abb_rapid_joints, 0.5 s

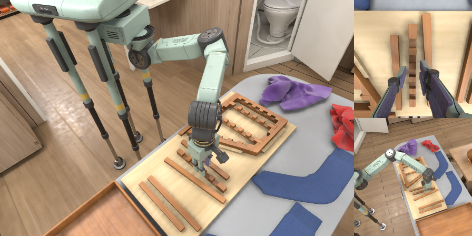R joints 1 110 93 81 70 90 -58, 653 -392 67, 0 0 -100, -39 -92 0, 28. Torso joints 578. Camera 783 -760 735, -33 59 -74, 91 41 -9
MoveAbsJ [1.0,109.8,92.7,80.5,70.1,90.4,-58.0], vmax, fine, tool0;
g_MoveTo 28.2;
Set_torso [578.2];

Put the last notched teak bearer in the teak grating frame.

MoveAbsJ [0.6,108.1,94.1,81.9,71.5,88.4,-58.6], vmax, fine, tool0;
